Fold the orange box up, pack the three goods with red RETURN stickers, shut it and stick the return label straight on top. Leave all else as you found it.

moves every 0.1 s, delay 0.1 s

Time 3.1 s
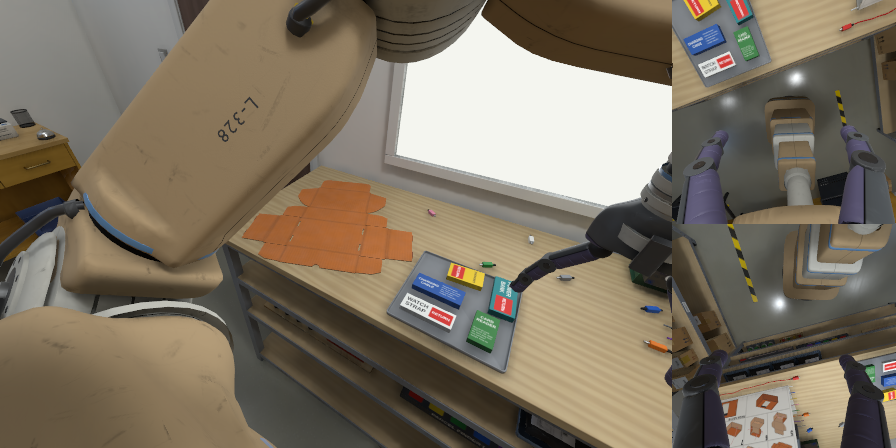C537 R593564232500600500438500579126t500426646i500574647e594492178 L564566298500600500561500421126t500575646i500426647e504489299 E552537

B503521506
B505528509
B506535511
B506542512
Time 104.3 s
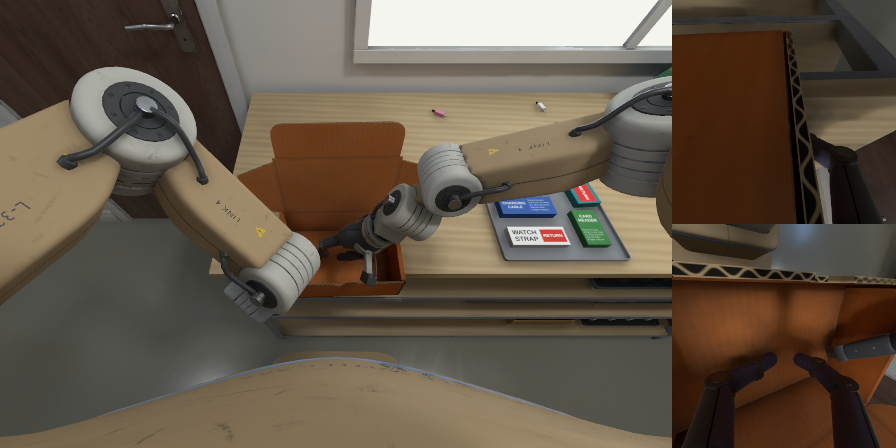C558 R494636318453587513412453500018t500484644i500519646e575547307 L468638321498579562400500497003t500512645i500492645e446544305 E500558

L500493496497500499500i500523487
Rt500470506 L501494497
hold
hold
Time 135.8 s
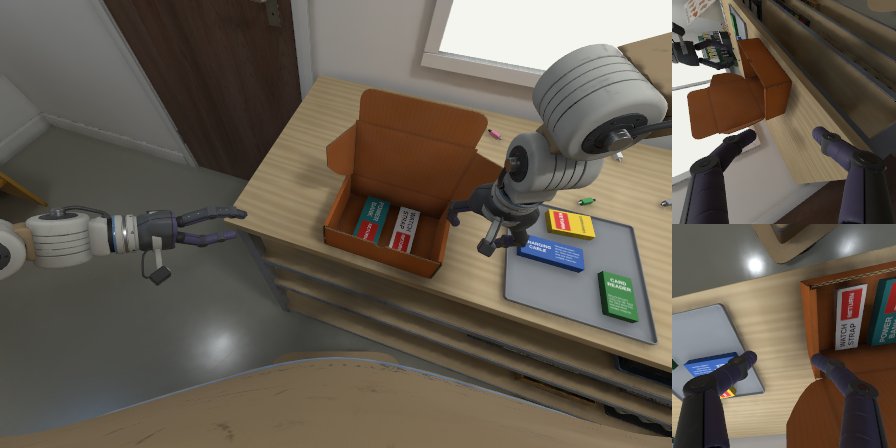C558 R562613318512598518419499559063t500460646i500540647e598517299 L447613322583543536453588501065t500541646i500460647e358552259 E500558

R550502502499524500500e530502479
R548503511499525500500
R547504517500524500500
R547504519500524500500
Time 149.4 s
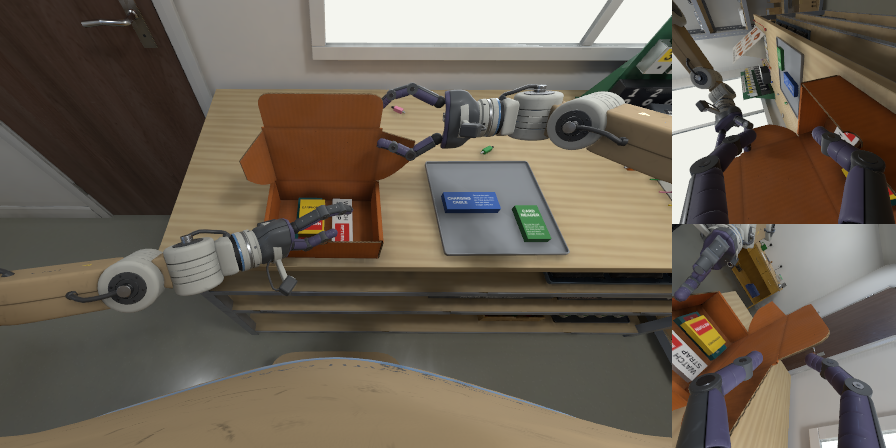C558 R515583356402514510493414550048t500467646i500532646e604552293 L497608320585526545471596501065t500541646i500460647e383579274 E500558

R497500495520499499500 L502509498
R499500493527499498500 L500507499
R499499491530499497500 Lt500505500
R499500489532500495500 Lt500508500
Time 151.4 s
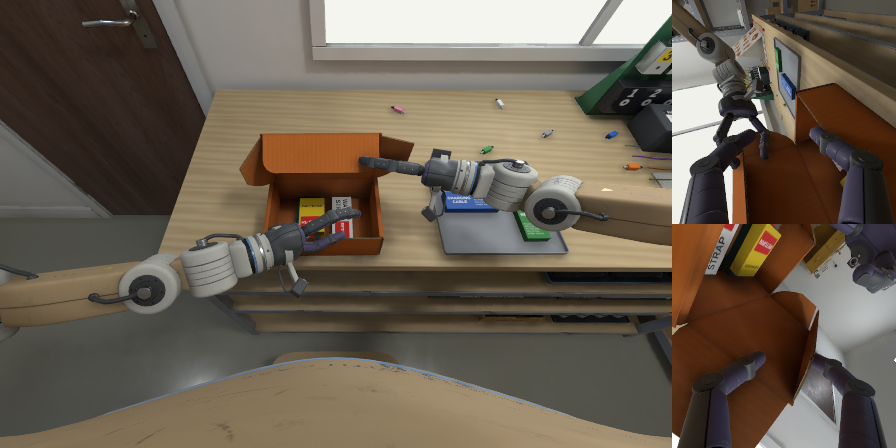C558 R512597348406508532472430434046t500473645i500535647e609560287 L499611321585525545471596501062t500538646i500460647e386581275 E500558

Lt500521499
Ri500506502 Lt500521499
Ri500502501 Lt500521499
Lt500522499
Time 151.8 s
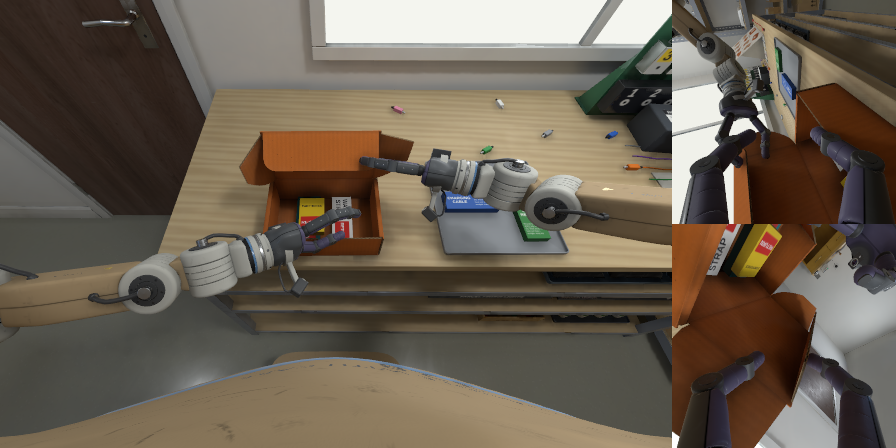C558 R512597348406508532471430434049t500468646i500534647e609560287 L499611321585525546471596501063t500539646i500460647e386581275 E500558

R500499499t500495500i500504500
R502495498497499500500
R506491497494498501500 Lt500523498
R516486497489497501500i500500499
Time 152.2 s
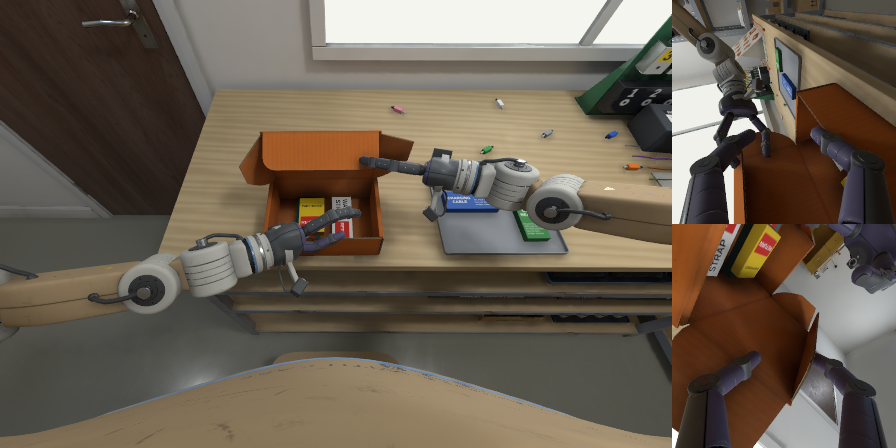C558 R512597347405509531472429435059t500464646i500540647e610559287 L499611321585525546471596501063t500540646i500460647e386581275 E500558

R528484498484496501500i500497499 Lt500523498
R538489501478498501500i500496499e516480493 Lt500523498
R540497506475500500500t500496500i500500499 Lt500523498
R536504511472499499500i500502500
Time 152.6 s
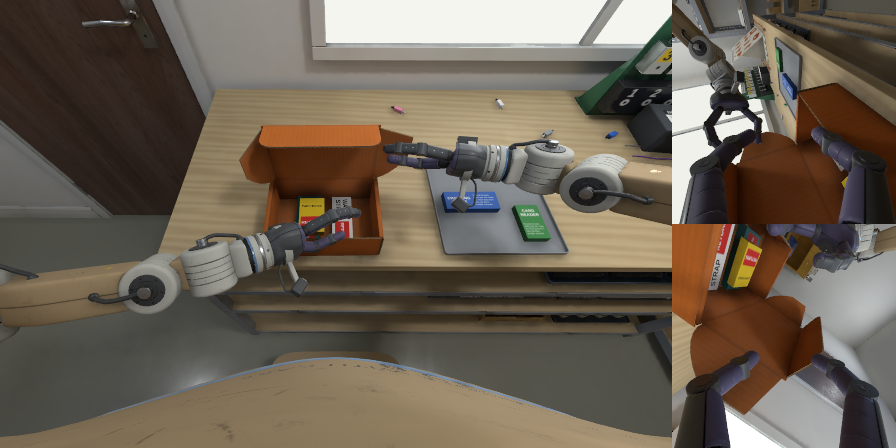C558 R523592347404514525475415453060t500463646i500539646e616552284 L499611321585525546471596501064t500541646i500460647e386581275 E500558

R528509517471497498500
R516511525476495496500
R502511528483494495500
R487509525487495498500
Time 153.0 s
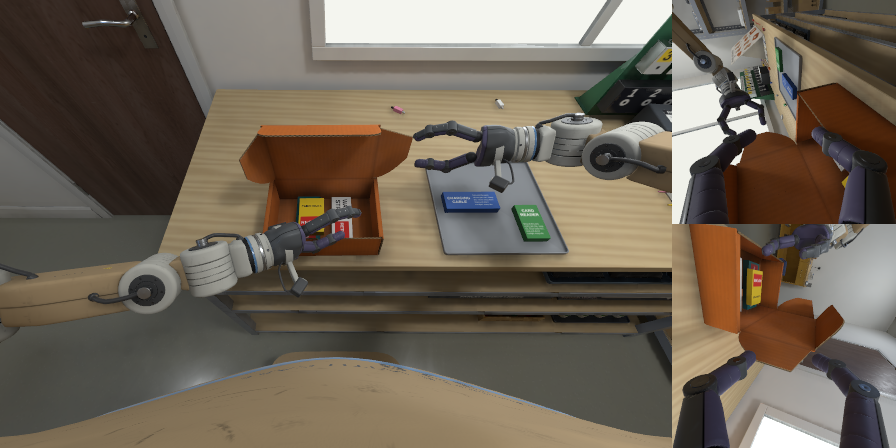C558 R536596354404525514474404489065t500459646i500541646e612550289 L499611321585525546471596501064t500541645i500460647e385581275 E500558

R476507517489497501500 Lt500522499
R475505503486502501500
R480503493480506501500
R489502487473508502500
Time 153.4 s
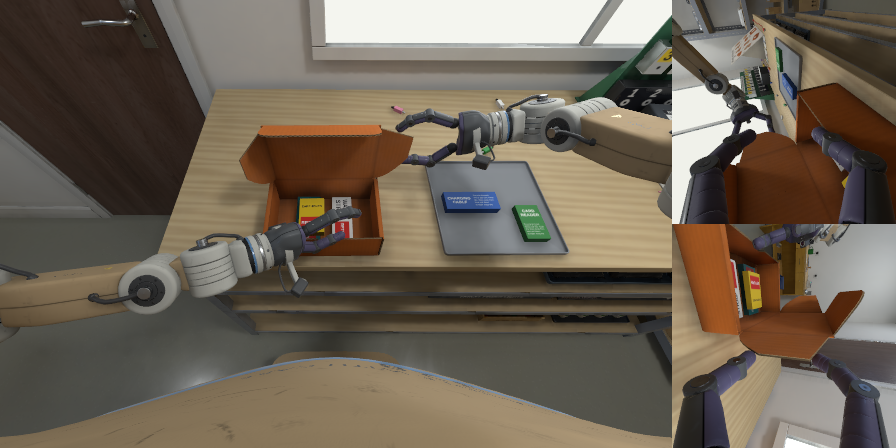C558 R529600361404527505474404509065t500459646i500541646e596553298 L499611321585525545471596501064t500541646i500460647e386581274 E500558

R492503484469511504500
R490505481470514509500
R485505481476516515500 Lt500521499
R481505485484519520500
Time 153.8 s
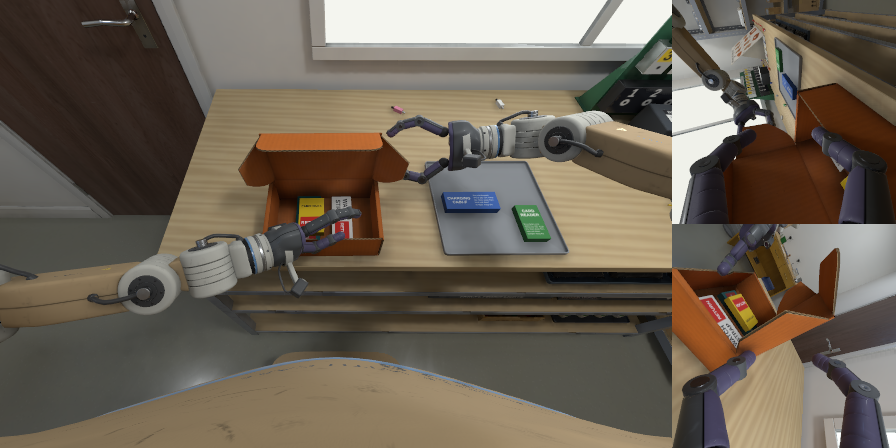C558 R524602356403523510485415551065t500459646i500541646e602558293 L499611320585525545471596501064t500541646i500460647e386581274 E500558

R482503490491519520500t500499500e503543467
R486499494496513513500
R491495498498504503500t500498499
R496491501497493489500t500498500
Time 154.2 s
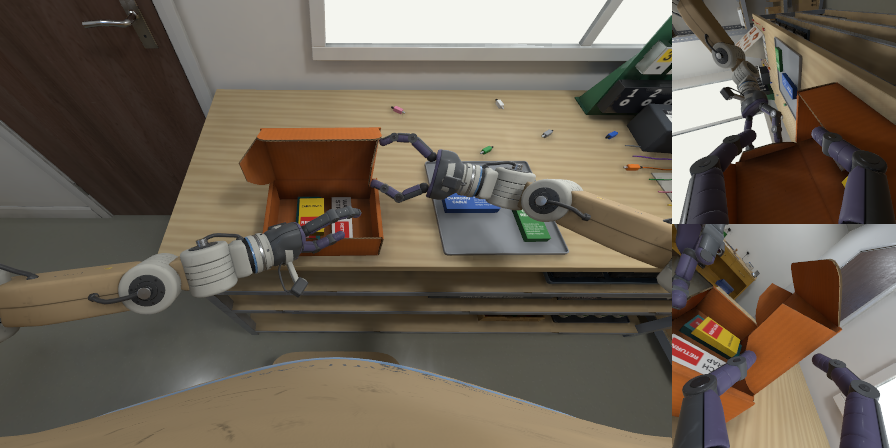C558 R517603352405502530519426564065t500459646i500541646e605573281 L499611321585525546471596502064t500541646i500460647e386581275 E500558

R500486503495484479500t500499500
R502483503493479474500 Lt500520499
R502482504493477472500t500501500 L497506498
R502481505493478472500 L494501498
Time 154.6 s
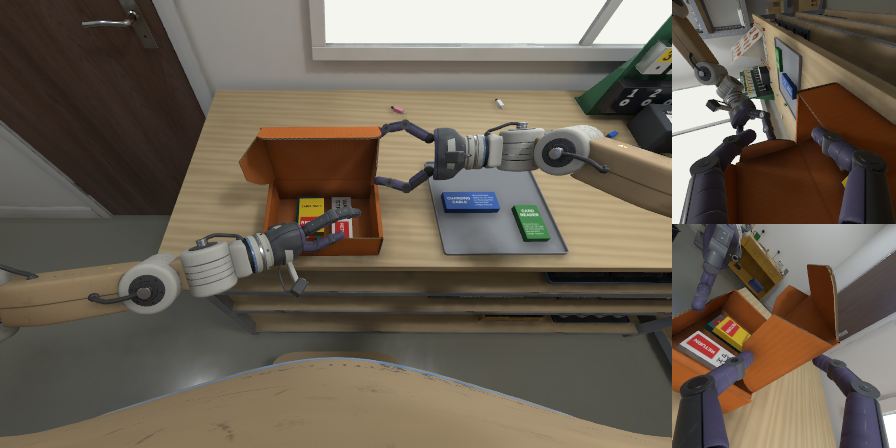C558 R517599353405528510487430570068t500457646i500541646e603557292 L499611321585525546471596501064t500541646i500460647e385581275 E500558

R501481506494481475500t500502500 L487495499
R500484505496487482500 L475488502499502500500
R499488502499493489500 L464485505498503501500t500513499
R499493499500497495500 L455486508498505501500t500506500
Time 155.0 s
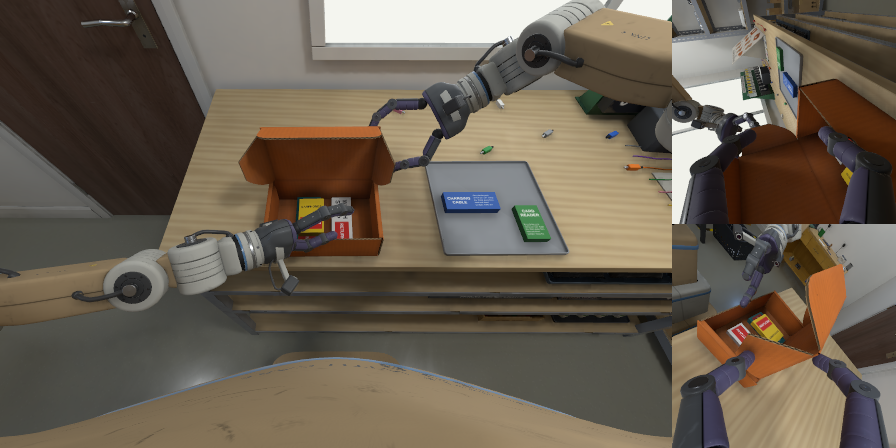C558 R518594354420558482447448567066t500458646i500541646e581534306 L494608321586526544471596501075t500552646i500460647e381578273 E500558

L450487509498506500500t500489501e467462493
L448489511497506500500t500484501
L447489512497506500500t500487500
L446489512497507500500t500493500
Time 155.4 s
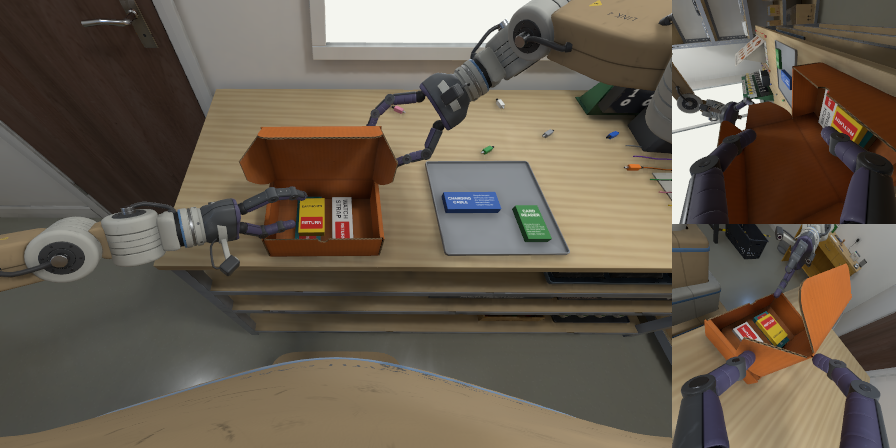C558 R518592354423561480443450566066t500458646i500541646e578532307 L473603325589528537470595499072t500549646i500460647e367562270 E500558

L447489512497507500500
L451490514494506500500
L458490518491505500500
L469491526482504501500
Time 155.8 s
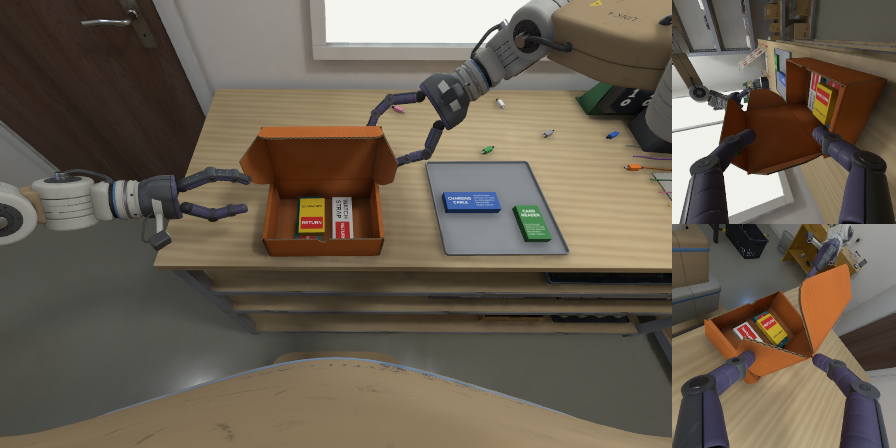C558 R519592354423561480443450566066t500458646i500541646e578532307 L451599331592530527470595496065t500542646i500460647e361552265 E500558

L482493532474504501500
L492493538468503501500
L501492539466502502500e552479567
L511490534470503507500e564470564
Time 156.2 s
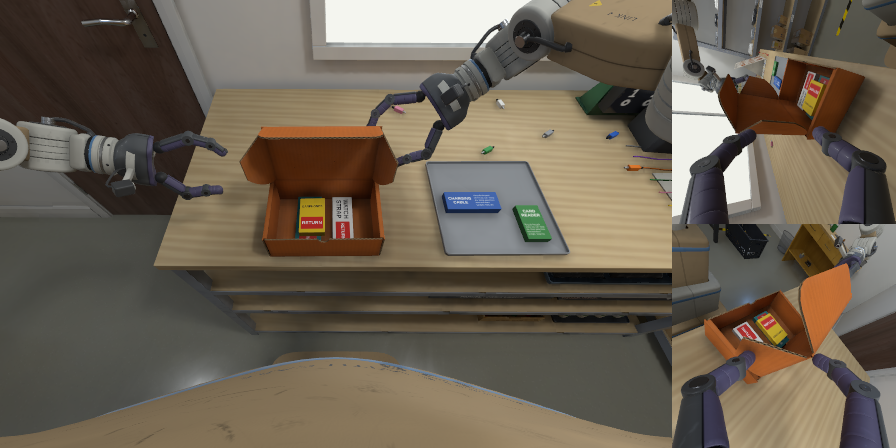C558 R519592354423561480443450566066t500458646i500541646e578532307 L441597344593537509469588465065t500542646i500460647e369548281 E500558

L519488526476505512500
L530488515484507518500
L538489506492509521500
L533492501496508518500
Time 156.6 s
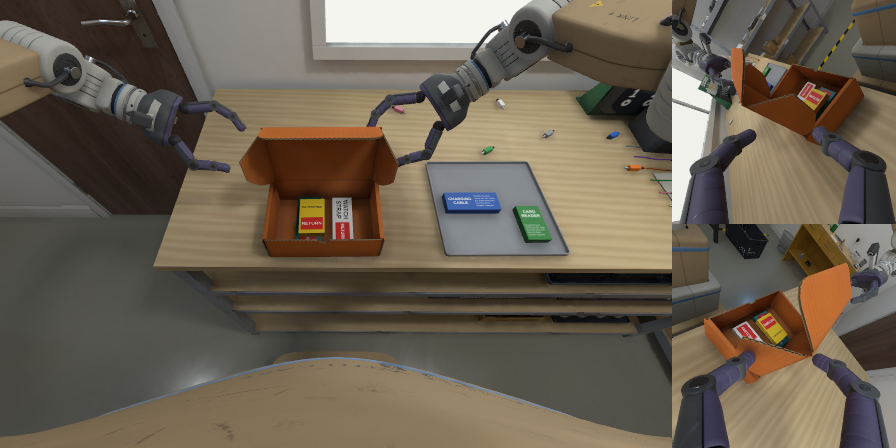C559 R519593354423561480443450566066t500459646i500541646e578532307 L448594355586550487454564439065t500542646i500460647e396537303 E500558

L523494499498506513500
L511496498
L504498497500501502500
hold
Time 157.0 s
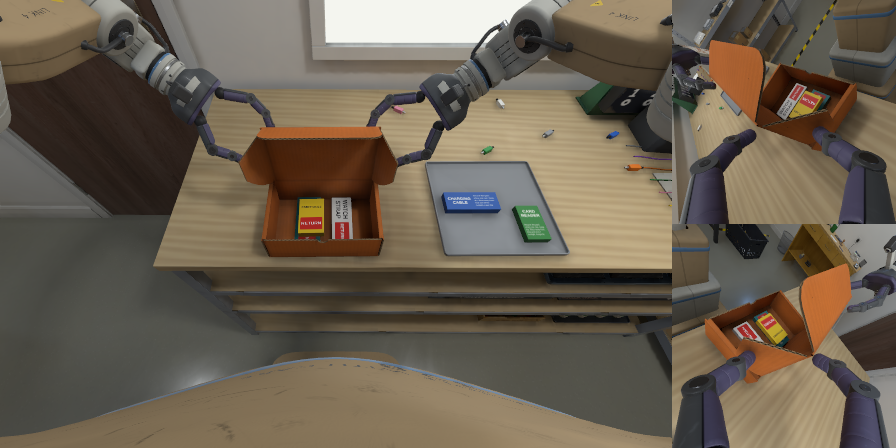C559 R518592354423561480443450566066t500459646i500541646e578532307 L457592356573565477437551441065t500542646i500460647e411530308 E500558

hold
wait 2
L500499496
R500499496 L500499495
hold
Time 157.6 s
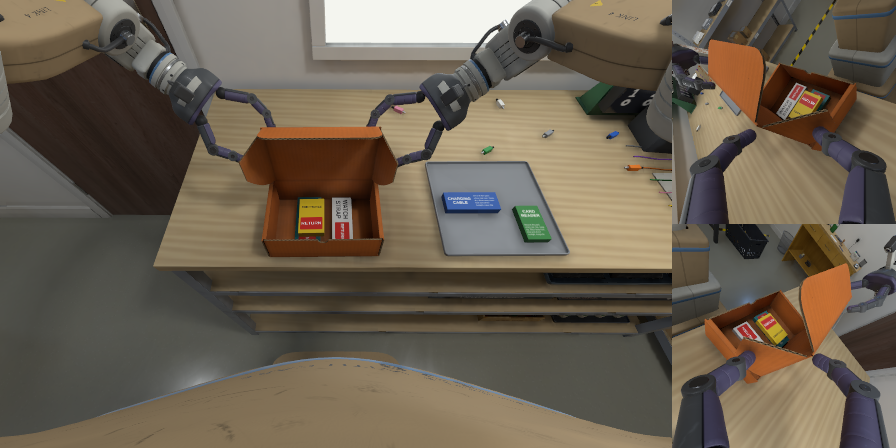C559 R518592354423561480443450566066t500459646i500541646e578532307 L457593356573565477437550441065t500542646i500460647e412530308 E500558

R500498496
L500498496
hold
R499500497501500501500t500499500 L501500496501499498500
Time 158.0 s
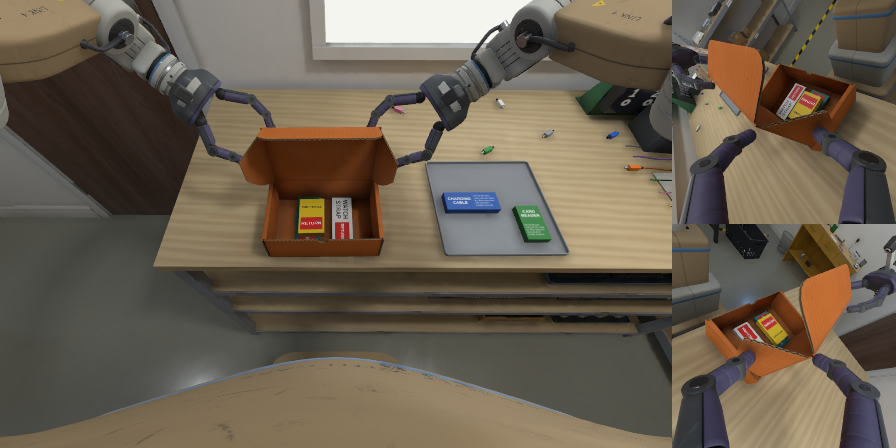C559 R518592354423561480443450566066t500459646i500541646e579532307 L457593355573565477437550441065t500542646i500460647e411530307 E500558

R498501497504502504500 L502501496503496495500
R497504497508504508500 L505504494506493490500
R496506497513506513500 L509506493510490485500
R494507497516508516500 L509507493513488481500
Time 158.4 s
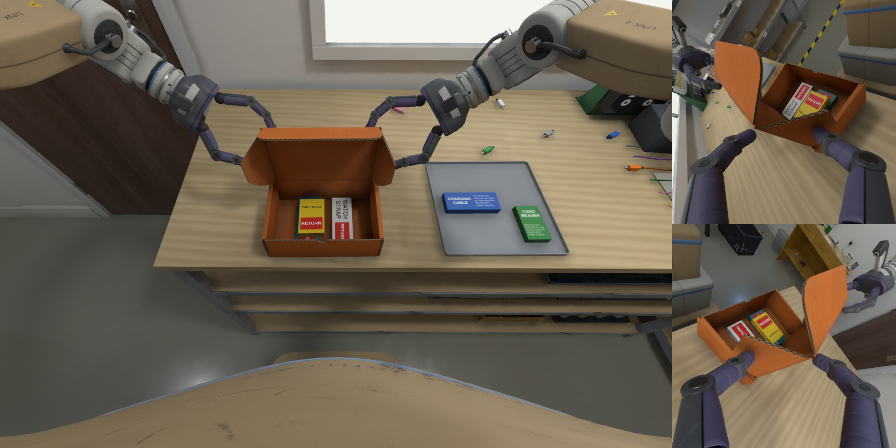C559 R517594354419557486448443564067t500458646i500541646e585535305 L459594354579560484444558441065t500542646i500460647e402533305 E500558

R494506496518509518500t500501501e538540475 L507506493516488480500
R495505494519508517500e530536474 L506505492518491482500
R497505490519505514500 L505505490519494486500
R499506487519502510500 L503505487519498490500
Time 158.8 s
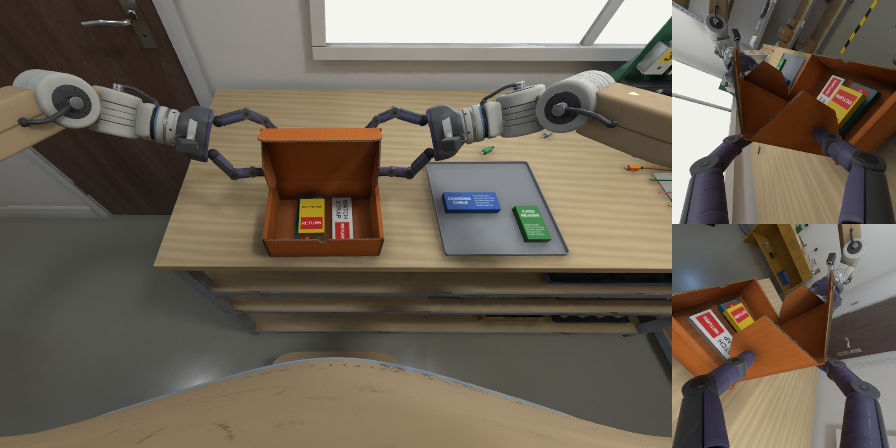C558 R515596353408537508472418550066t500458646i500541646e603550295 L462596353592537509472582450065t500542646i500460647e382552292 E500558

R499507484520499506500 L502506483520501494500
R499507482521497504500 L502507481521503497500i500500499
R500508481521496502500 L502508481521504498500
R500510481521495501500i500498500 L502510481521505499500
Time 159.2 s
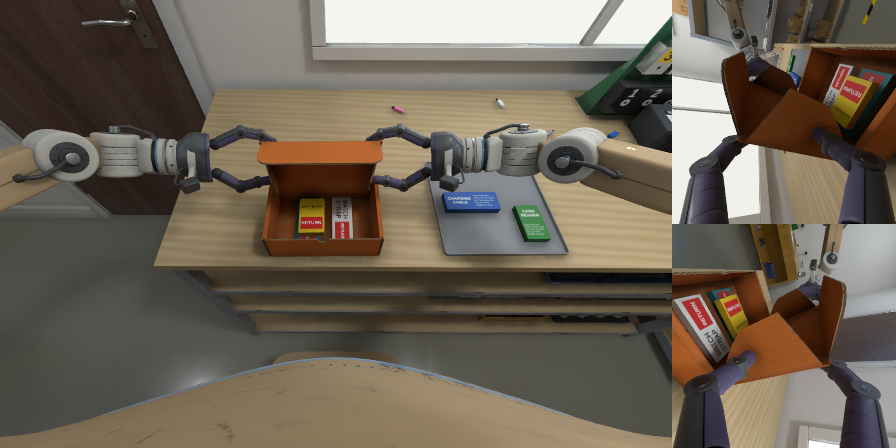C558 R514599348404524517480405524067t500459647i500542646e609558288 L463599347595525518480595477066t500541646i500459647e375560283 E500558

R499512482522494501500t500500499 L501511482522506499500e498505494
R500512483521494501500 L501512483522506500500
R501512485519495500500 L501512485521505501500
R505509486515497499500t500499500 L499511489521505504500i500501500
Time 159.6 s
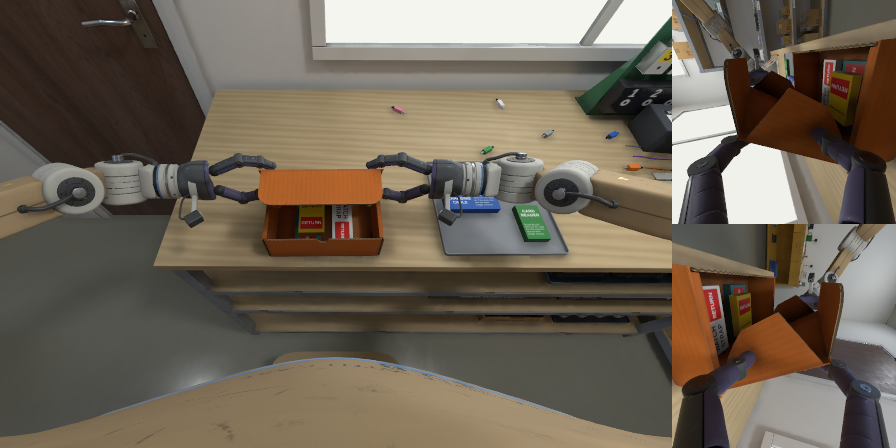C558 R514604340403518516480402491067t500459646i500542646e610562284 L463604340597519517480597510066t500541646i500458646e373562279 E500558

R511504488508499497500i500498500 L496508494521505510500
R516494488500502496500 L494504502522504515500i500502500
R517484483494505496500t500501500i500500501 L493504511525503517500i500502500
R514476475493506497500i500501500 L494506519527502516500t500495500i500508500
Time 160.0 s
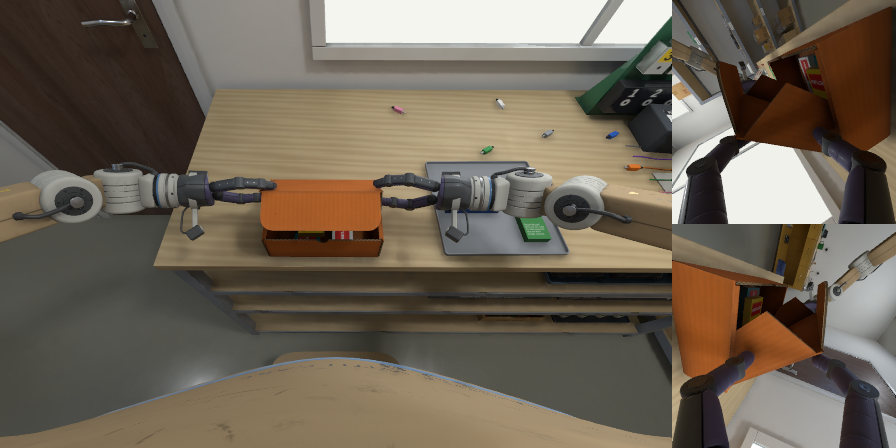C558 R519606335404520517476405478066t500457646i500540647e615560280 L461608338595526517469586541069t500542646i500456646e372559279 E500558

R508471466494506499500 L498510524528503513500t500491499i500514499
R503471464496505501500e522482476 L503514525524505508500t500488499i500520498
R502473466497504502500 L507516523517506504500t500505500i500499500
R501479474498503501500 L509517519507508501500
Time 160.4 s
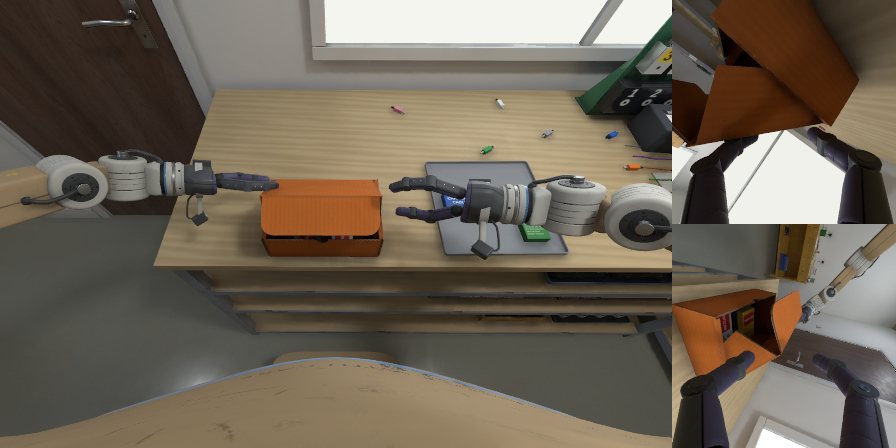C558 R523595323406525524472405489067t500458646i500541647e626552270 L460613349591535525459556572051t500533645i500465646e376558284 E500558

R500487484 L511517513495512497500i500490501
R500493493499500501500 L511512507489512495500
R500497497 L509508503489510496500
L506504500492506498500
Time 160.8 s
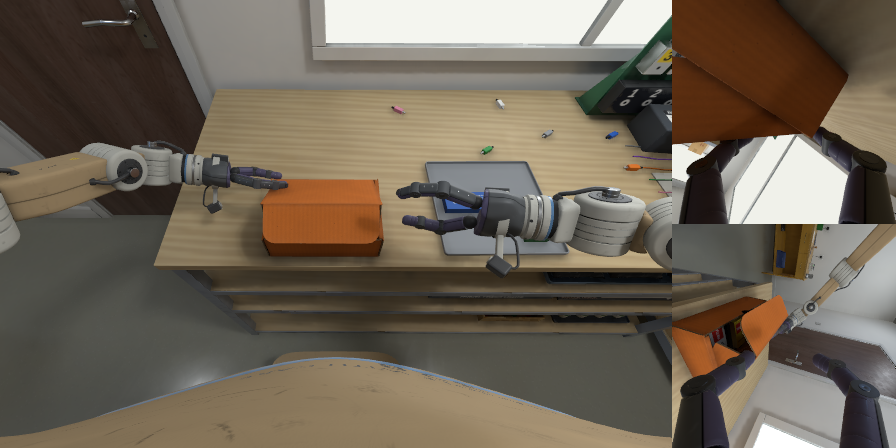C558 R523589315407524527473404493067t500458646i500541647e630549264 L464619355595531509473559576069t500542646i500456646e393563295 E500558

L504500498496503499500
L502499497i500503500
Li500504500
hold
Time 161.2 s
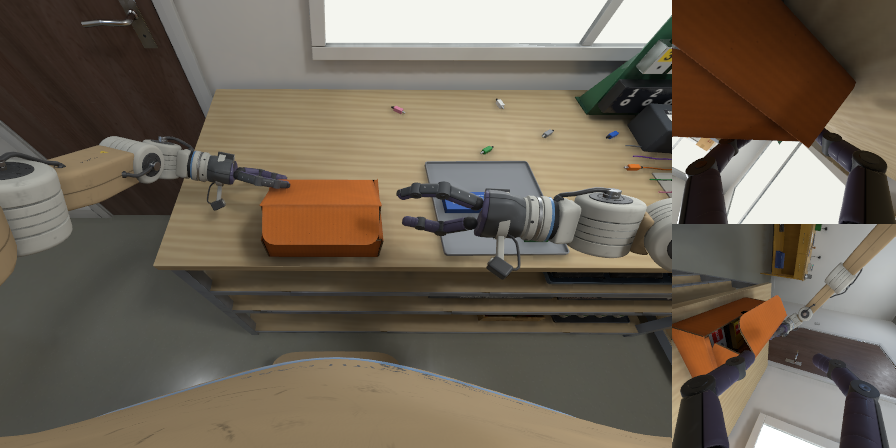C558 R523589315407524527473404493067t500458646i500541647e630549263 L465620355596529501479565573069t500542646i500455646e403564298 E500558

Li500505500
hold
R499499501 Li500506500
Li500506501
Li500507501
hold
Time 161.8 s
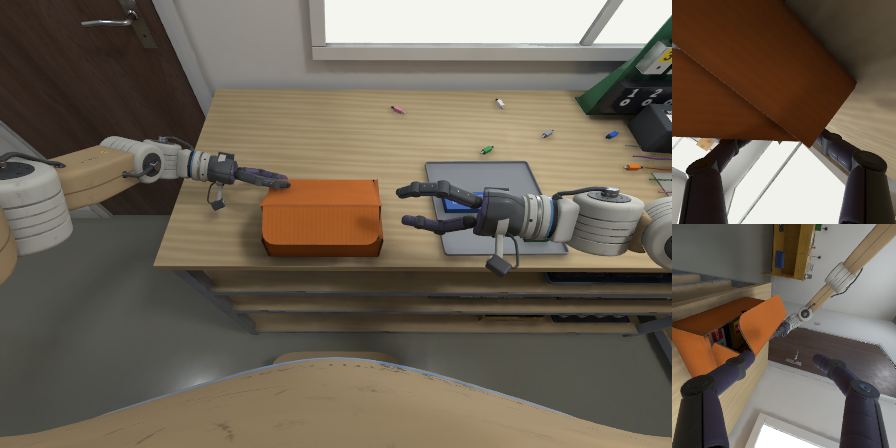C558 R523589316407524527473404493067t500458646i500541647e630549264 L466620355596529501479565573069t500542646i500456646e403564299 E500558

Li500507500
Li500507500
R495501497 Li500507500
R490504495501501500500
R478505494 Li500508499
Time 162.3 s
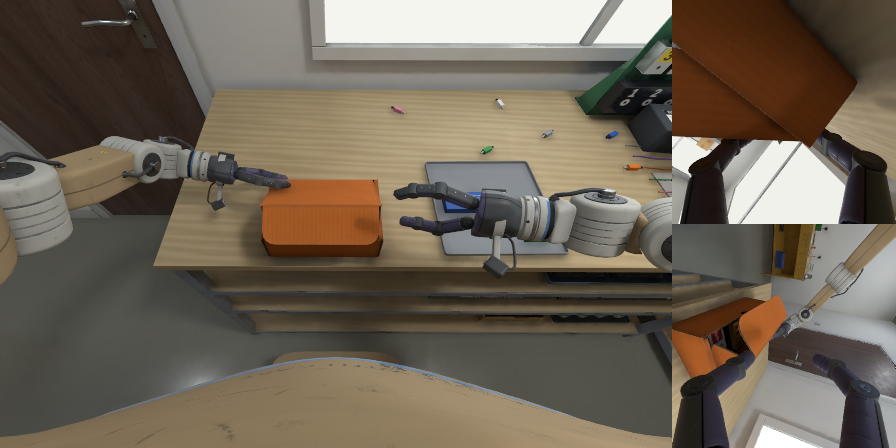C558 R521590315407524527473404493067t500458646i500541647e629550264 L466620355596529501479565573067t500542646i500458647e403564299 E500558

R465506494500501500500
R454504496 L500500498499499500500
R448501498 L500500497498499500500
R447500500e463520534 L500501497495499499500
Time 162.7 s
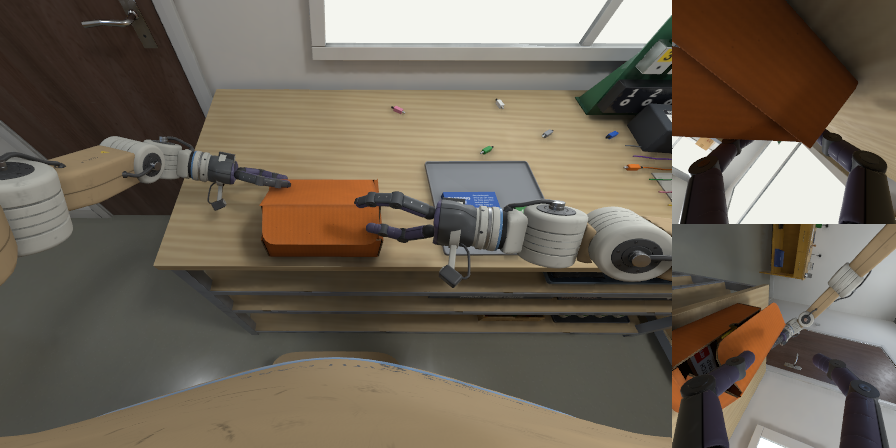C558 R505592314407523528474404493067t500458646i500541647e622557272 L466620355596529501479566572066t500542646i500459647e403564299 E500558

R448501500 L500501496492499498500
R453503502 L500501496492499498500
R461505504 L500501496494500499500
R473509507 L501500496496500499500
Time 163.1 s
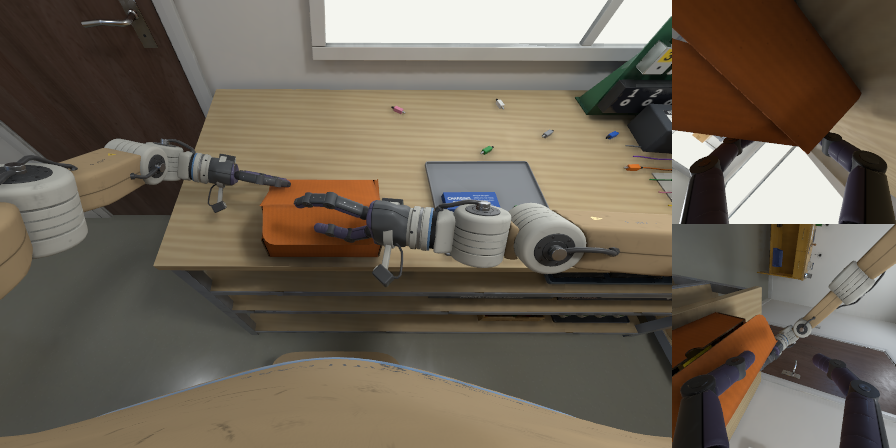C558 R484593315407523528474404493067t500458646i500541647e606566285 L466621355596527500480573565064t500542646i500461646e407566299 E500558

R486512510 Li500504500
R494514513
R498515513 L500499497501500500500
R500514509 L500500496503500501500i500503500
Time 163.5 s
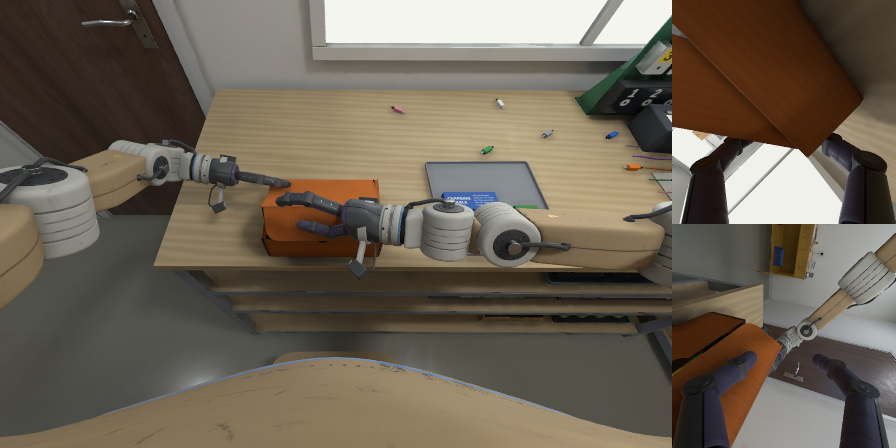C558 R478599320407524528473404493064t500461645i500541647e598570288 L466621355596527499480574564063t500542646i500462647e410567299 E500558

R501514504t500497501 L501501495504501501500i500501500
R501513501 L501502495505502501500
R501512498t500496501 L501502495506501501500i500499500
R502507496t500496501e500501499 L501502495507501502500
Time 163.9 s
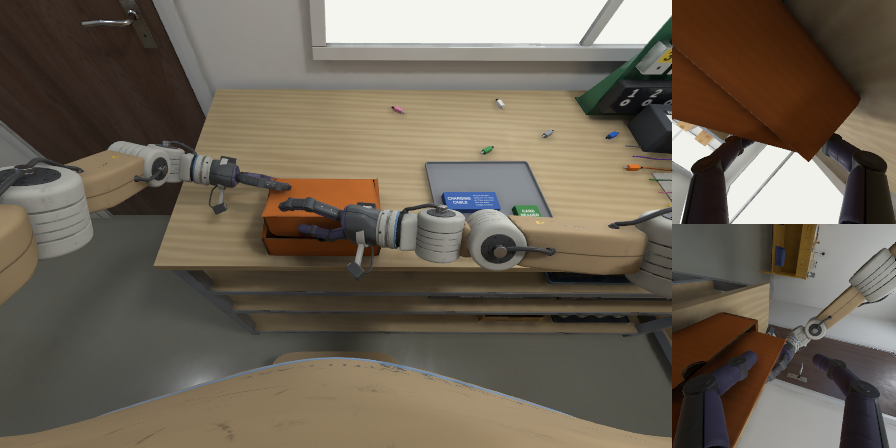C558 R478605321407524528473404493065t500460646i500541647e596573287 L466622354596528499480569569063t500542646i500462646e409567299 E500558

R504501493t500496500 L500502496508502502500
R507493492499501498500 L500502496510502502500i500498500
R509488491496502495500 L501502495513502503500
R507487495493502493500 L501501497516502503500
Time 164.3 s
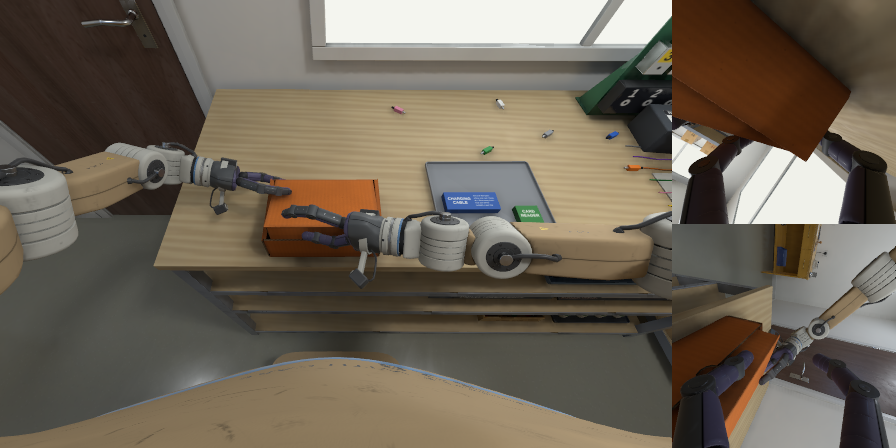C558 R480606318408526528471404495069t500456646i500541647e597573286 L466624354595531501480559578066t500542646i500459646e405566298 E500558

R505490501492503491500t500502500 L500500497517502503500
R506497508493502493500 L500500497515502503500i500500501
R508504512496501496500t500502500 L500500497512501503500
R510510513 L500500498507500502500
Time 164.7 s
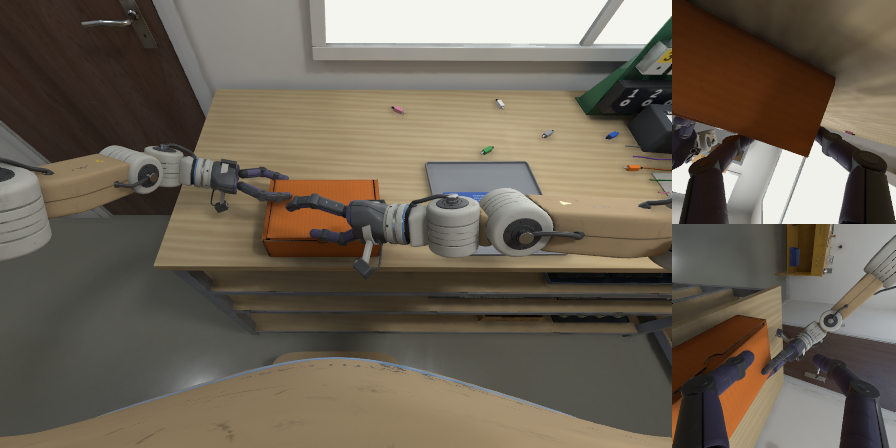C558 R483604320412538528462408506067t500457646i500541647e599566290 L466624354594534506481538590065t500542646i500460647e399564296 E500558

R509515512 L500499498503500501500i500499500
R506517507 L498495499
R502515501 L496489501
R501509499 L494483503
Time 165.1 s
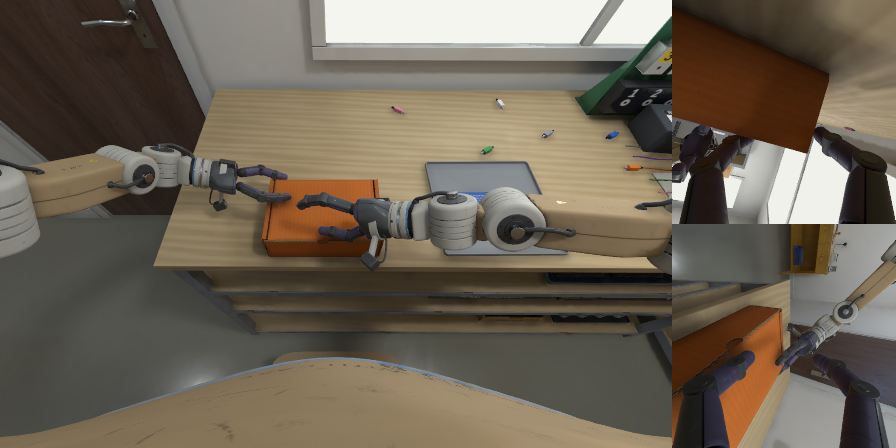C558 R486611324412539528461408507066t500458646i500541647e599567289 L465623354593535508480534592066t500542646i500459647e396563296 E500558

R502503498 L493482503
R505494499 L494486503
R508485499 L498492501
R508481499 L500495499
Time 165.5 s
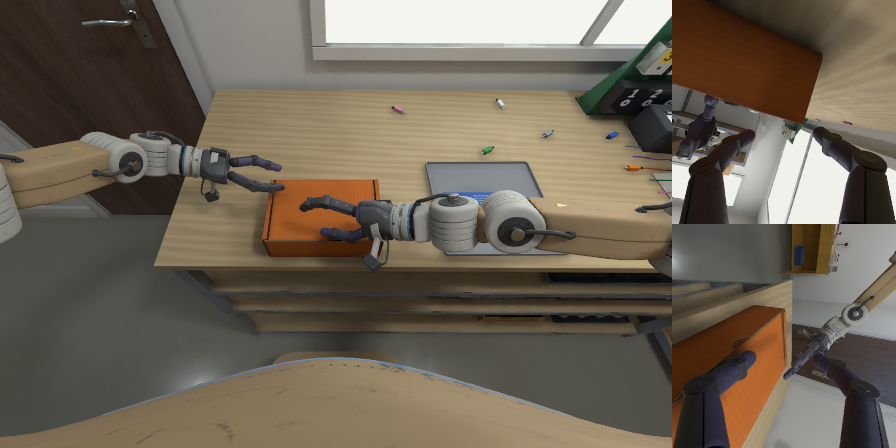C558 R487610324413540528460408507066t500459646i500541647e600568289 L463617356593535508480534592066t500542646i500459647e394559296 E500558

R506484498
R503490498e503492503
hold
hold
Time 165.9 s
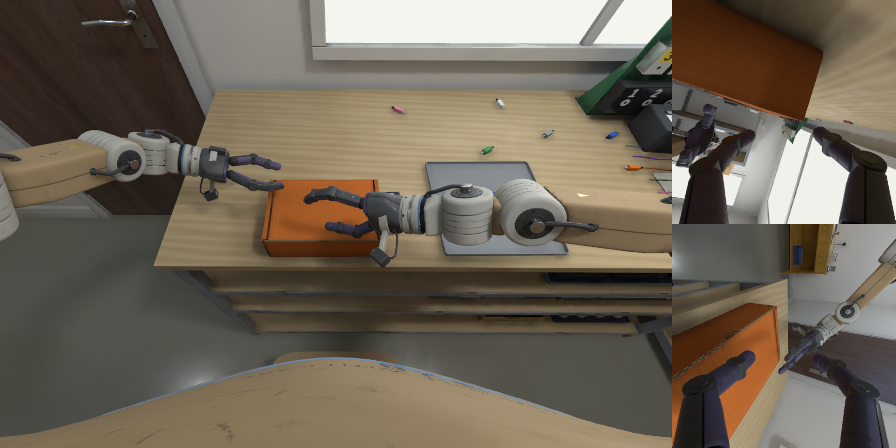C558 R489605324413540528461408507066t500458646i500541647e603564289 L463617356593535507480534592066t500542646i500459647e393559296 E500558

hold
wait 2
R501499499 L500498500
hold
L501498499
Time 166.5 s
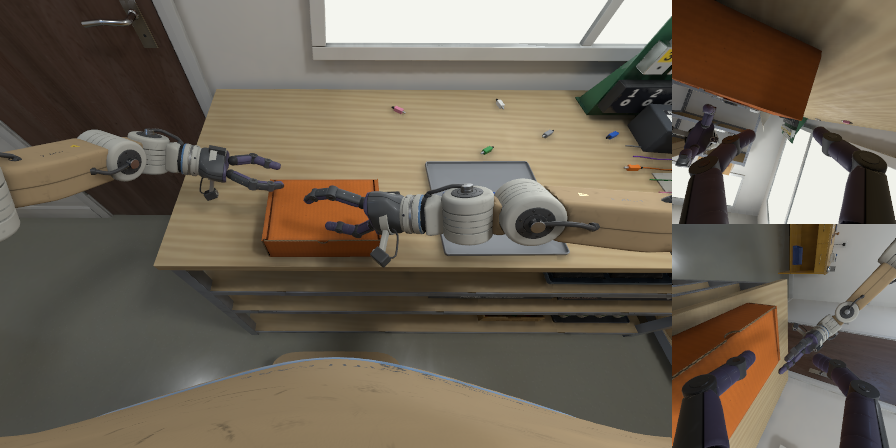C558 R489605324412540528461408507066t500458646i500541647e603563289 L462617357593535508480534592066t500542646i500459647e393559297 E500558

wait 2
E499500
E486492
E462478
E440464
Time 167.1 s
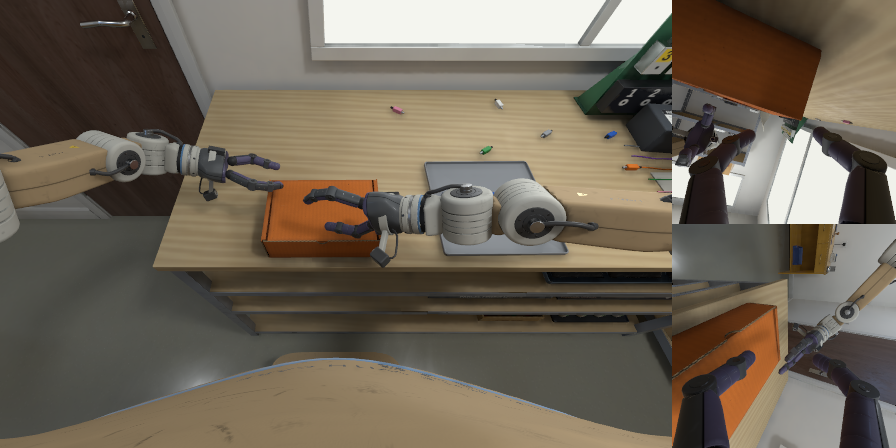C558 R488605324412540527461408506066t500458646i500541647e603563290 L461617356593535509479534592066t500542646i500459647e393559295 E499558

E434460
E449469
hold
R501498499
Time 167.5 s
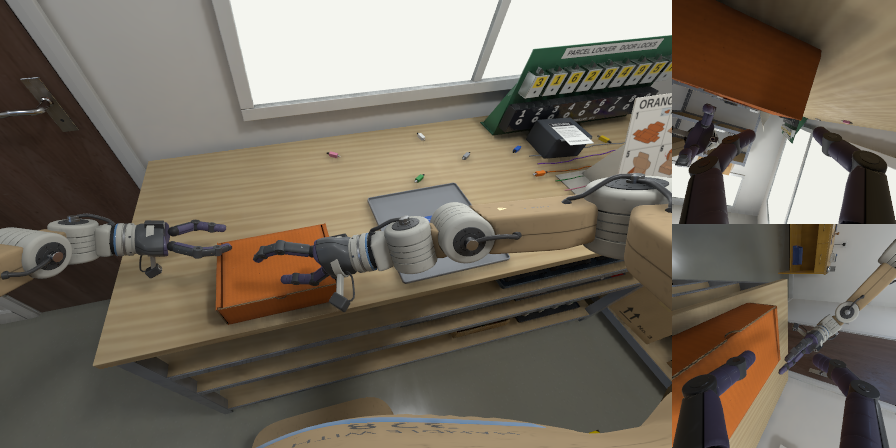C550 R467608317408540504460408497066t500458646i500541647e586566312 L433619342588535531457534584066t500542646i500459647e381561266 E485549

hold
hold
hold
hold
R507498502502498497500t500503500i500496500 L495494498
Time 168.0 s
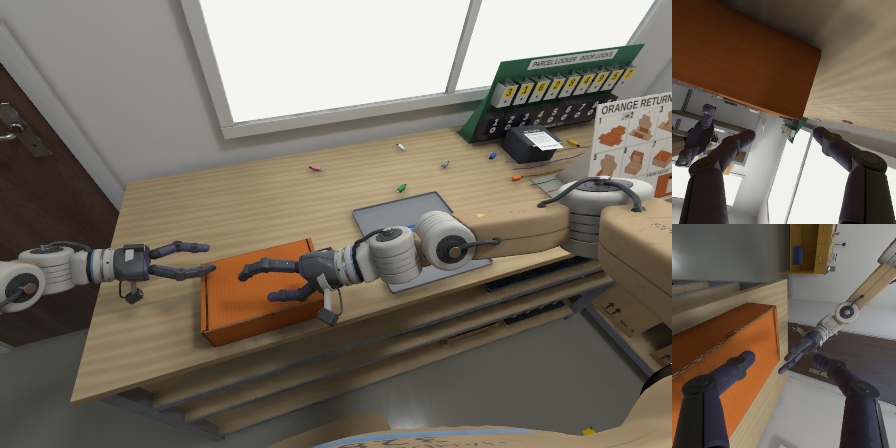C548 R463608315408540501461408495066t500458646i500541647e583566316 L428620339587535535454534582066t500542646i500459647e380562261 E483548

R514497506505495493500t500512500i500488500 L487489496t500494500i500506500
R525495512508492489500t500512500i500488500 L477485494500498498500t500488500i500512500
R534494517512488484500t500504500i500497500 L470483493498495495500t500488500i500512500
R539493519514486482500t500510498i500485497 L470486494496490490500t500489500i500512500
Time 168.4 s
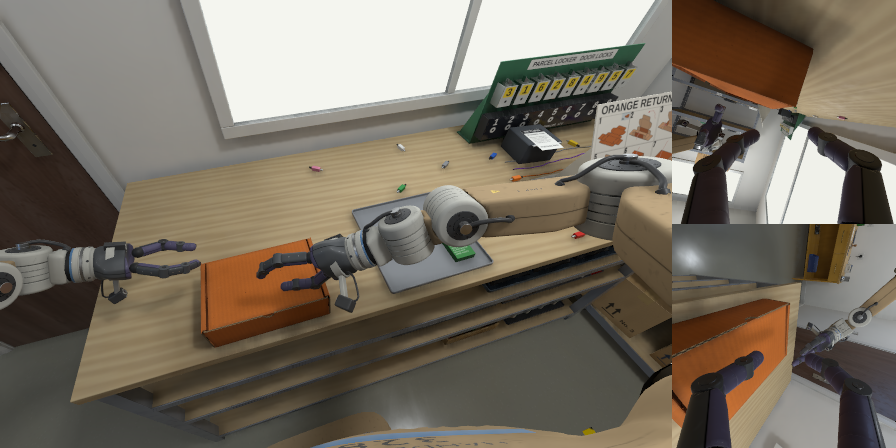C548 R471607319414551497450415483046t500469646i500531647e586559317 L420615337587533537452535581050t500533646i500466647e376560259 E483548

R542493521514485480500t500504500i500495500 L473491495494486486500t500492498i500513497
R543493521515485479500t500511497i500485496e499458507 L475495495493483483500t500496500i500505500
R542493521515485479500t500499501i500502501e496459506 L477497496493481481500t500491498i500514496
R543492522515485479500e494462504 L477498496493479481500t500481493i500526489e495523469
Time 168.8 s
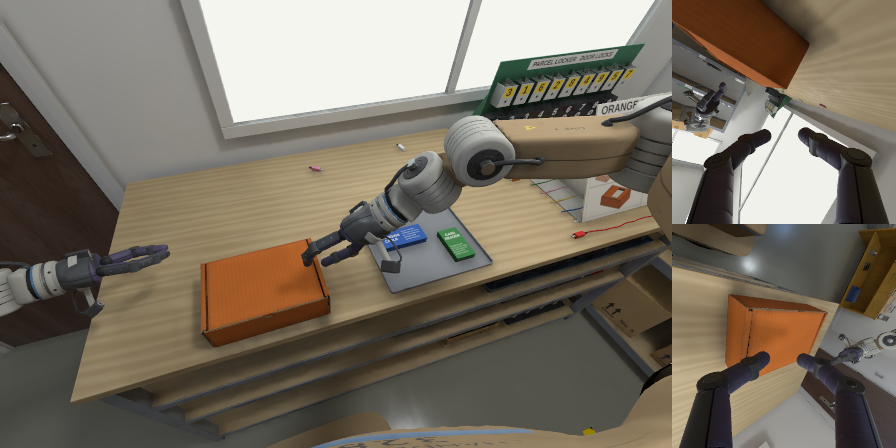C548 R490605328433574494436439454026t500478645i500520644e589542320 L408612336583519553446554565029t500524645i500478646e371564249 E483548

R543493521515485479500 L478498496492479481500t500502501i500497501
R543493520515484479500t500498500 L478497496492479480500
R542495520515485479500 L479498496493480480500
R540494519515486480500 L479497496493479481500i500493502
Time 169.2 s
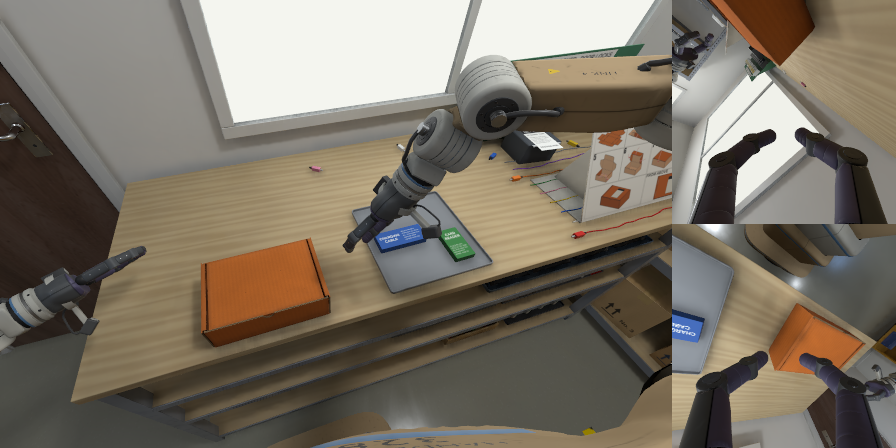C548 R509604338459591500435471429036t500473646i500526646e588528321 L398611336566505575449576540025t500522646i500481646e369573235 E483548

R535495516513487482500 L479497496492479481500
R526496511509490486500 L479497497492479480500
R516497507506494492500 L479497497492479480500
R507499503503498496500 L480496497493480481500
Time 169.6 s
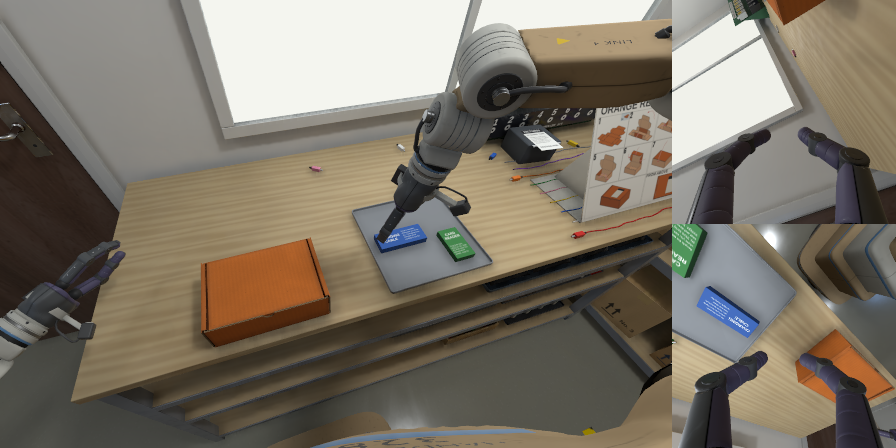C548 R522602344479597510445497417036t500473646i500526646e586521321 L387610335540500591465592515031t500524646i500477647e370579222 E483548

L480496498493480481500
L479497498492480481500
L479496498492480481500e502502490
L480495498493480482500e501501494
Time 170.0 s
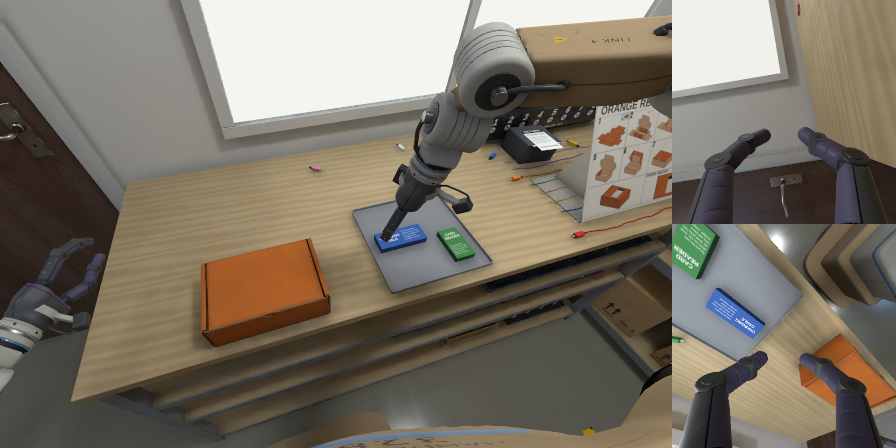C548 R523602345482598512446500416036t500473646i500526646e585520321 L377610335512504599491600497031t500524646i500477647e371582214 E483548

R501499499 L483496498494482484500
L487497498495486488500
L492498499496491492500
L496498500498496496500
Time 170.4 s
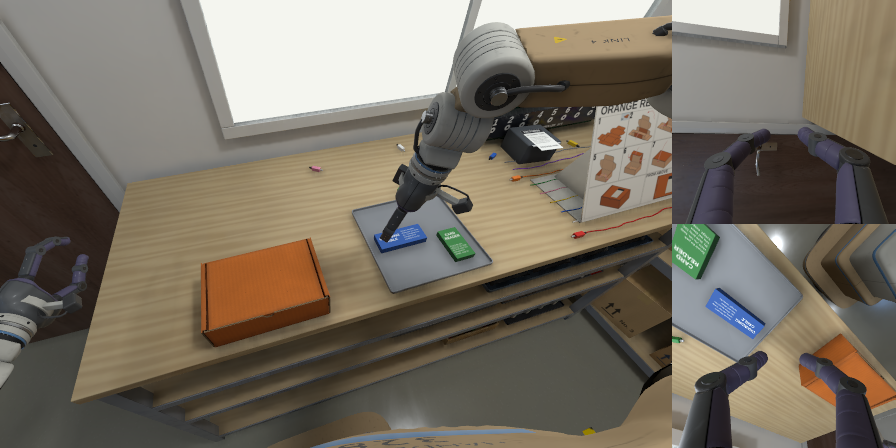C548 R523603345482598512445500416036t500473646i500526646e585520321 L369609334490513599515598489031t500524646i500477647e372582211 E483548

hold
hold
L501498499
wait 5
B500497498
